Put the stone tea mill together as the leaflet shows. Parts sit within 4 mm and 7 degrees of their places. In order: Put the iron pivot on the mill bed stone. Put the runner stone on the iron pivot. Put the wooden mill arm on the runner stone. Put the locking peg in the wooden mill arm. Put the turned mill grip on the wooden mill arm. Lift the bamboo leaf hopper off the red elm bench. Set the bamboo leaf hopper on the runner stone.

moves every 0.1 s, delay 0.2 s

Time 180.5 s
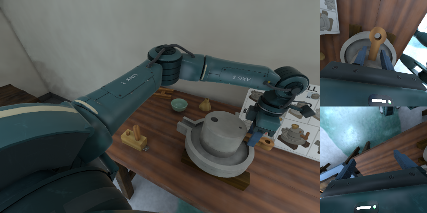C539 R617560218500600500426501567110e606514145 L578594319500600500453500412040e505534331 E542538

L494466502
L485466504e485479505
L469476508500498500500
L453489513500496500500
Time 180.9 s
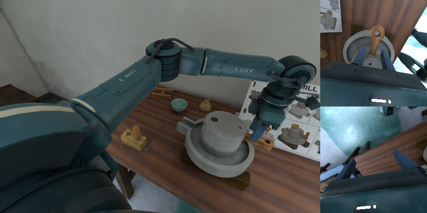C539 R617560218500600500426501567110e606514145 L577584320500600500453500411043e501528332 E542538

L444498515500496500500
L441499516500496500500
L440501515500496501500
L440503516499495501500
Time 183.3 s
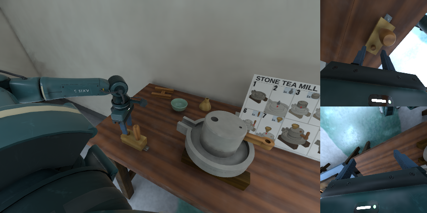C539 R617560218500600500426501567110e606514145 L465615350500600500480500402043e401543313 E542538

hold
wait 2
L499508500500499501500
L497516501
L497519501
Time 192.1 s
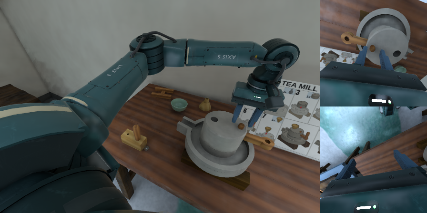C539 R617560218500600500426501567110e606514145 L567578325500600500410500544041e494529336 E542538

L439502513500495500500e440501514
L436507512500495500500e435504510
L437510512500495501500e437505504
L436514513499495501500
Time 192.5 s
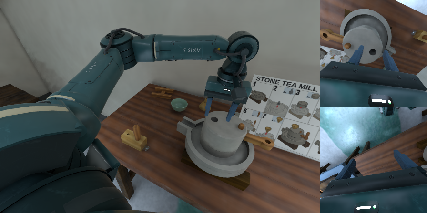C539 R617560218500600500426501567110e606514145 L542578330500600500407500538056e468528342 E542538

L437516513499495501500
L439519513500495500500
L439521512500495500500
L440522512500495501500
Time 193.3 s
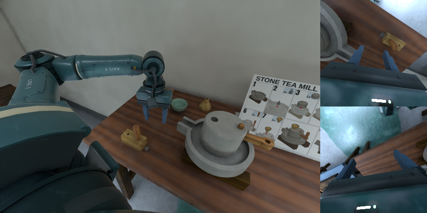C539 R617560218500600500426500567110e606514145 L494592340500600500403500525056e422538332 E542538

L468515507500497501500
L482509504
L493504502
L498501501500500500500
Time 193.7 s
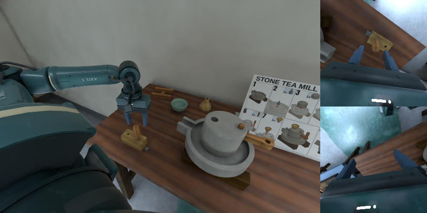C539 R617560218500600500426501567110e606514145 L476600343500600500402500520056e406542319 E542538

hold
L500500500
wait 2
L500509500
L500518500
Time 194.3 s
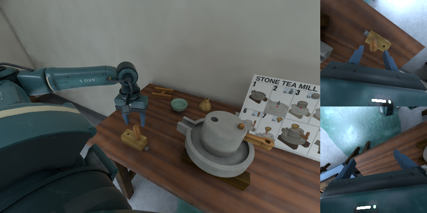C539 R617560218500600500426501567110e606514145 L476600344500600500402500520056e405542318 E542538

L500523500
L500524500
L500522499
L500517499500499499500
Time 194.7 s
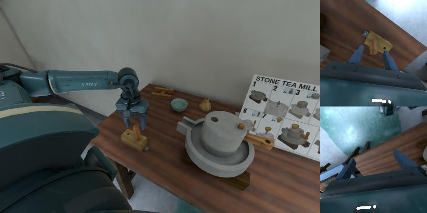C539 R617560218500600500426501567110e606514145 L476607344499600500402500520056e406542319 E542538

L500508500
hold
L500500500
L500500500501500500461
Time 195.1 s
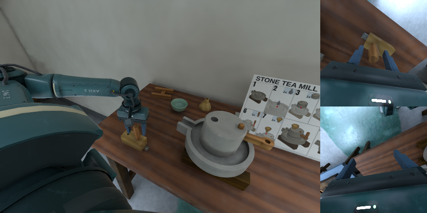C539 R617560218500600500426501567110e606514145 L476613343500600500402500519056e407542319 E542538

hold
hold
hold
hold
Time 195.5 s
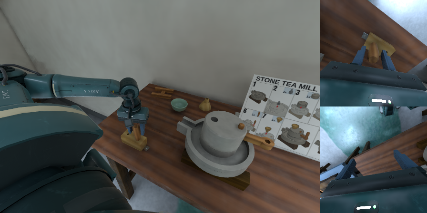C539 R617560218500600500426501567110e606514145 L476613343500600500402500519036e406542319 E542538

hold
hold
hold
L500488500
L502474500
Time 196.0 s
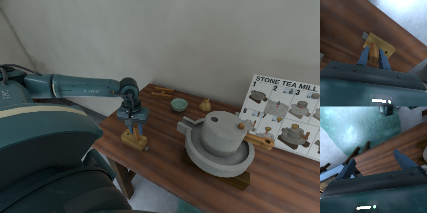C539 R617560218500600500426501567110e606514145 L476613343500600500402500519028e406542319 E542538

L509462498500502500500
L518459496499503501500
L533459492499505501500
Re500500500 L545463488500506500500e535490531
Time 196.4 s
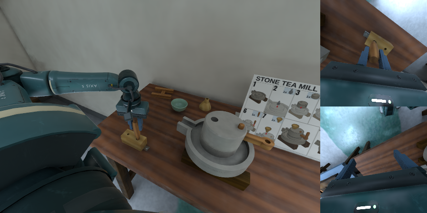C539 R617560218500600500426501567110e606514145 L478602343500600501402500521028e408542320 E542538

L551465486500507500500e544485533
L552464486500508500500e550482531
L552466486499508500500e553482527
L553465487500507500500e554479522
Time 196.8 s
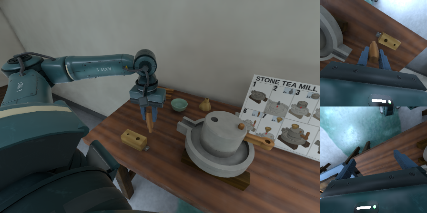C539 R617560218500600499426501567110e606514145 L494588339500600501404500528028e420538330 E542538

L552465487500507500500e555477516
L552466486500508500500
L554468485500508499500
L556473485500507499500
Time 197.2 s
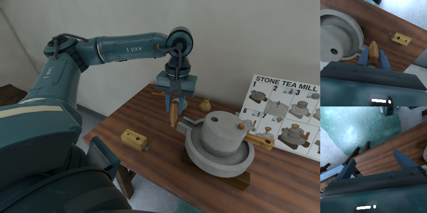C539 R617560218500600499426501567110e606514145 L519571332499600500408499539028e449527341 E542538

L559479485500507500500
L561485484500508500500e563484491
L562491484501508499500
L562494484501508499500
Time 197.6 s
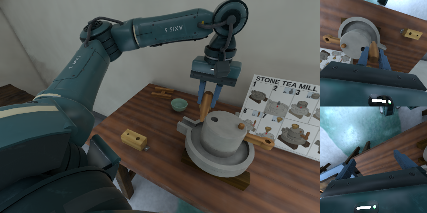C539 R617560218501600499426501567110e606514145 L542560326499600500413499549028e474520339 E542538

L562497485501508499500
L562501485500507499500
L557512486500507499500
L550522488501507499500
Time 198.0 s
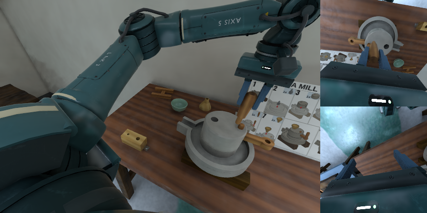C539 R617560218501600499426501567110e606514145 L565558320499600500418499558028e494518333 E542538

L537527492501505499500
L523525496501503499500
L510517499500502499500
L503508501
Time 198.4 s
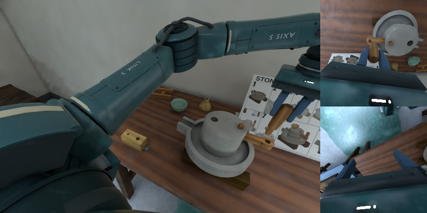C539 R617560218500600499426501567110e605514145 L585565314499600500424499565028e512522322 E542538

hold
hold
hold
hold
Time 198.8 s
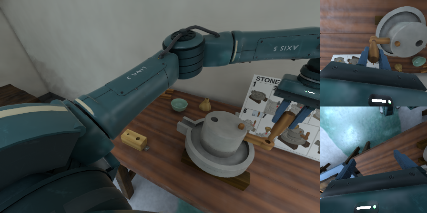C539 R617560218500600500426501567110e606514145 L588570314499600500425499566028e515524321 E542538

hold
L500502500500500501500
L500504500
L500505499501500501500
L499505499501500501500
L499505499
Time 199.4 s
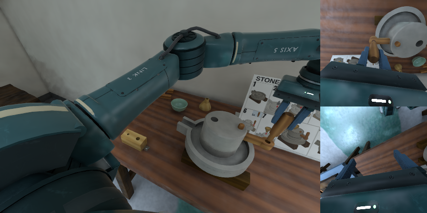C539 R617560218500600500426501567110e606514145 L588571314498600500425499566028e515525321 E542538

L500506500
L500506501
L500506501
L500505500
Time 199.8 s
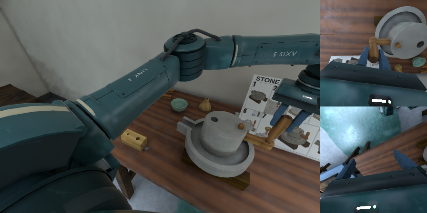C539 R617560218500600500426501567110e606514145 L588573314498600501425498566028e515526321 E542538

L500505500
L500506500
L500506500
L500506500
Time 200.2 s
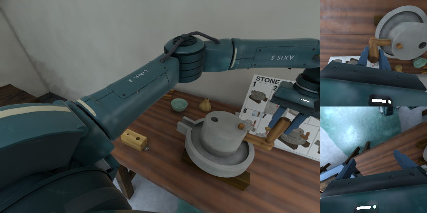C539 R617560218500600500426501567110e606514145 L588575314498600501425498566028e515527321 E542538

L500505500
L500505500
L500505500
L500506500
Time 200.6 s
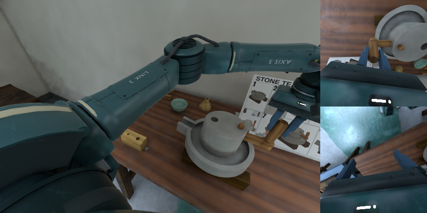C539 R617560218500600500426501567110e606514145 L588578314498600501425497566028e515528322 E542538

L500506500
L499504500
hold
L500501500
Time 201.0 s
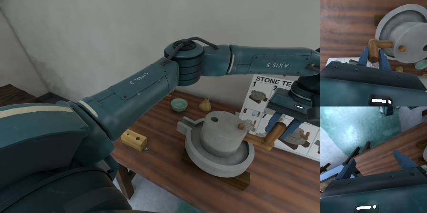C539 R617560218500600500426501567110e606514145 L588580314498600501425498566028e515529322 E542538

hold
hold
L500501500500500500520
hold
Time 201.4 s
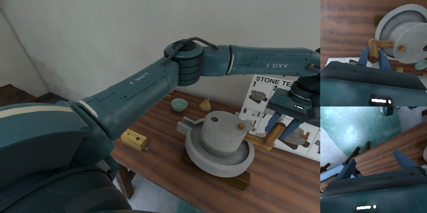C539 R617560218500600500426501567110e606514145 L588580314498600501425497566028e515529322 E542538

hold
hold
hold
hold
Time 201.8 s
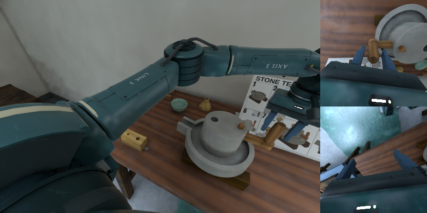C539 R617560218500600500426501567110e606514145 L588580314498600501425497566048e515529322 E542538

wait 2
L500490500
L500479500
L500469499
L500466500
L500469501
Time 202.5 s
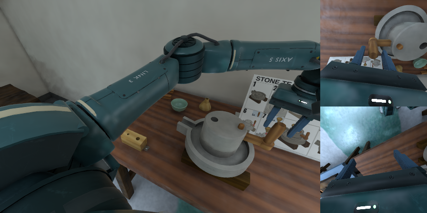C539 R617560218500600500426501567110e606514145 L588573314498600501425498566048e515526321 E542538

L500478500
L500490500
L500497500
hold
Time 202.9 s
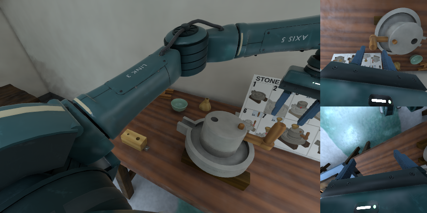C539 R617560218500600500426501567110e606514145 L588564314498600501425498566048e515522319 E542538

hold
B502502497
B508508491
B516516481
B523523472
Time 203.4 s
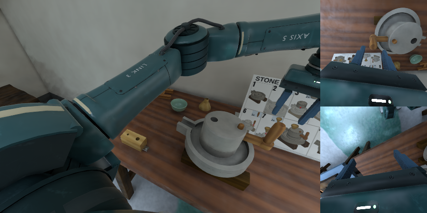C538 R617560218500600500426500567110e606514145 L588563314498600501425497566048e516521320 E542538

B529528464
B533531461
B533531461
B530528464
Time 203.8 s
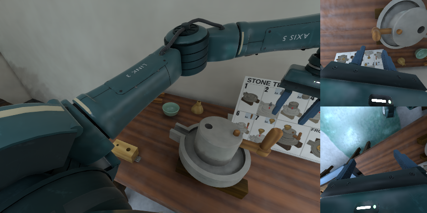C539 R617560218500600500426501567110e607514144 L588563314498600501425498566048e514521317 E542538

B524523470
B517516479
B508508490
hold
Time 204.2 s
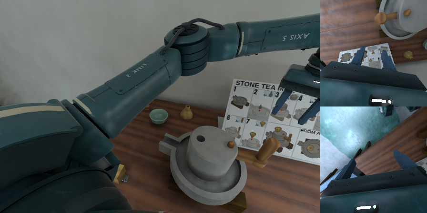C539 R617560218500600500426501567110e606514144 L588564314498600501425498566048e515521318 E542538

hold
L500499499
hold
hold
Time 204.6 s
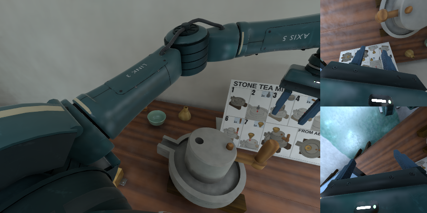C539 R617560218500600500426501567110e606514145 L588563314498600501425498566048e516521319 E542538

hold
L494505509500496500504
L486510521500492500500
L477517535500487500500
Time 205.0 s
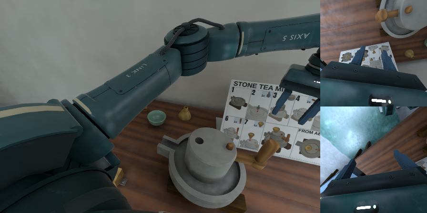C539 R617560218500600500426501567110e606514145 L588563314498600501425498566048e516521319 E542538

L472520543500484499500
L469523549500481499500
L468524549500481500500
L467525551500480500500
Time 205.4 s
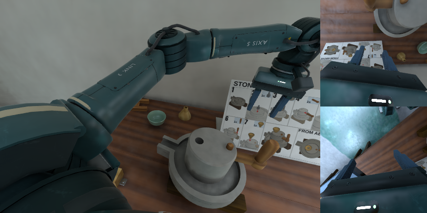C539 R617560218500600500426501567110e606514145 L577572331499600501412498547052e503526330 E542538

L467525550500481500500
L468525551500480499500
L468527550500480499500
L469530549500480499500
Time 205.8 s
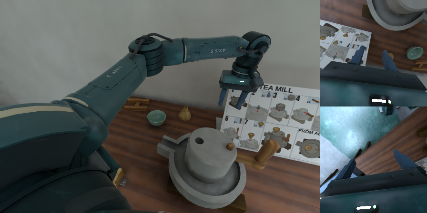C539 R617560218500600500426501567110e606514145 L563582352499600500402499520052e490532338 E542538

L470532547500481500500
L471533546500481500500
L470535546501481500500
L472537543501481500500
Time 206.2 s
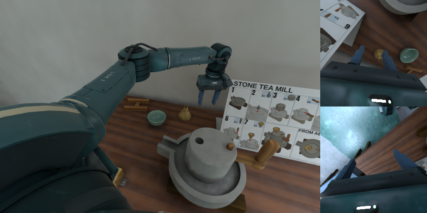C539 R617560218500600500426501567110e606514145 L550596373499600499400499491052e483538341 E542538

L475537540500482499500
L480532532500485499500
L486523523501489500500
L493512513501494500500
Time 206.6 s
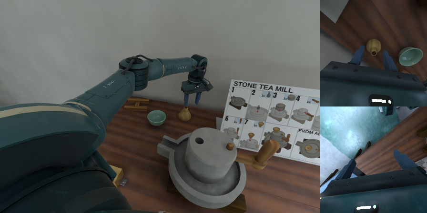C539 R617560218500600500426501567110e606514145 L539611389500600499406500466052e483546341 E542538

L498505505
L499501501
hold
hold
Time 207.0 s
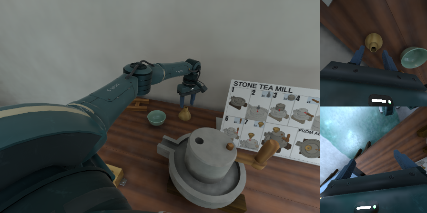C539 R617560218500600500426501567110e606514145 L537614392500600500408500461052e484548340 E542538

L501500500
hold
hold
hold
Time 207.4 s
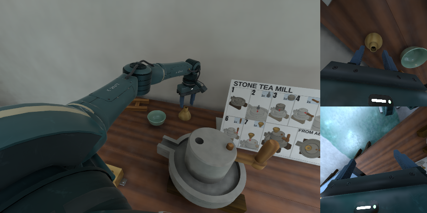C539 R617560218500600500426501567110e606514145 L537614392500600500408500461052e484548340 E542538

L499510501500499500500
L499519502
L500522501
L500518501
L500511500
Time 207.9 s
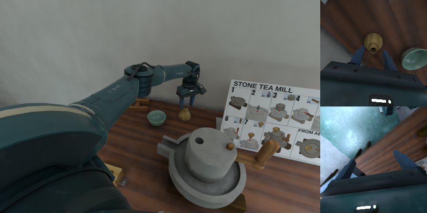C539 R617560218500600500426501567110e606514145 L537618393500600500408500461052e485550340 E542538

hold
hold
L500500500500500500463
hold
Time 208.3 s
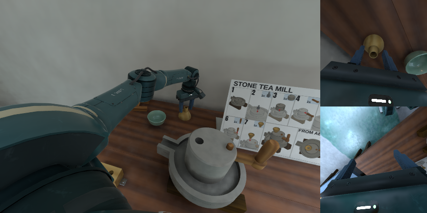C539 R617560218500600500426501567110e606514145 L537623393500600500408500461052e487553339 E542538

hold
hold
hold
hold
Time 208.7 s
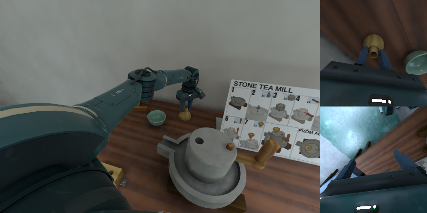C539 R617560218500600500426501567110e606514145 L537623393500600500408500461024e487553339 E542538

hold
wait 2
R500501501501501501500
R499502502503503503500
R499504503506505506500e499509494
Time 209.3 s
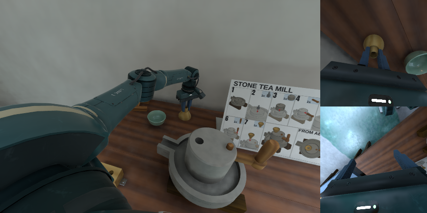C539 R617560218500600500426500567110e606514145 L537623393500600500408500461023e487553339 E542538

R499505505509507508500e498512491
R498505507511509511500e499517490
R498505510512511513500e500521490
R497506514514512516500e501526491
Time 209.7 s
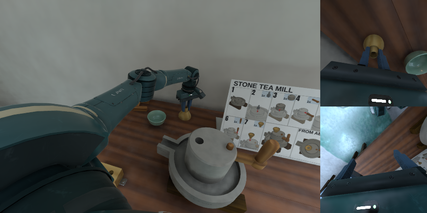C539 R616562220491599510432487572110e605518143 L537623393500600500408500461023e487553339 E542538

R496505519516512518500e502530493
R495504524518513520500e503534496
R495502529518513522500e505537500
R495499534519512525500e507539504
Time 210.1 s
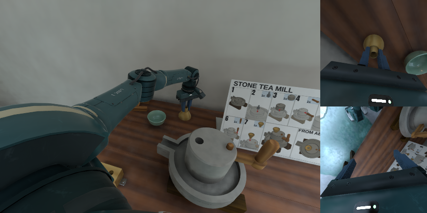C539 R614564226472590533451457576110e606528139 L537623393500600500408500461023e487553339 E542538

R494496538518511527500e509541510
R493492543517510528500e510539516
R491488550516509530500e512537522
R490487552514507530500e513532528 L500500501
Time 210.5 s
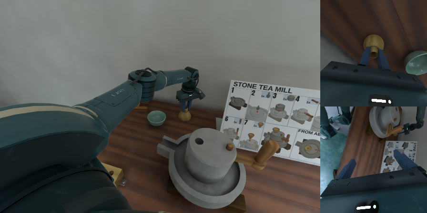C539 R612563241451564559485427566110e608544140 L537623393500600500408500461023e487553339 E542538

R488485552511505529500e513528532
R485483554508503529500e514523538
R481482556505501528500e514517542
R479483556503499525500e514510546
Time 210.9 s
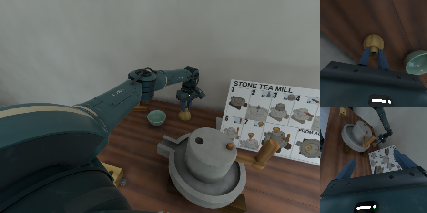C539 R607557263437527573524418552110e614558152 L537623393500600500408500461023e487553339 E542538

R476484554500498523500e512506546
R473486552497498520500e510501546
R471488549495498517500e509493545
R470491545494498514500e507488542
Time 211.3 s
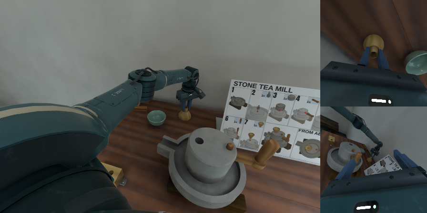C539 R597549286430502571550431552110e620563171 L537623393500600500408500461023e487553339 E542538

R471493542492498511500e505486540
R473496537492498508500e502487536
R475498532492499506500e501485532
R478500526493499505500e500485526
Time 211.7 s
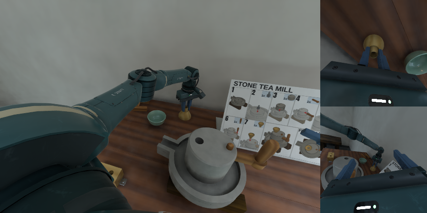C539 R583545306427496568560448561110e623558193 L537623393500600500408500461023e487553338 E542538

R482501521494500503500e499487522
R486501517495500502500e499488516
R489501512496500501500e499490512
R493501507497500501500
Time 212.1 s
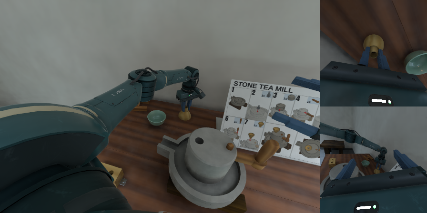C539 R575546315426499568561457566110e622552203 L537623393500600500408500461023e487553338 E542538

hold
R500500501
hold
hold
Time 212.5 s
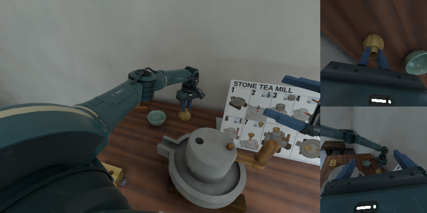C539 R573546317426500568562459567110e622551205 L537623393500600500408500461023e487553338 E542538

R500500500500500500490 L500498500
L500489498
L501477496499500499500
L504464487493500492500
L508454476485500485500
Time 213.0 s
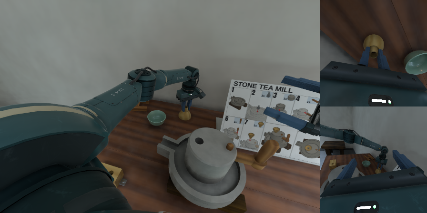C539 R573546317426500568562459567100e622551205 L537621392500600500408500461023e486552339 E542538

L510449469481500481500
L511446466480500479500e467489505
L511444464479500478500e467491503
L511443464479500478500
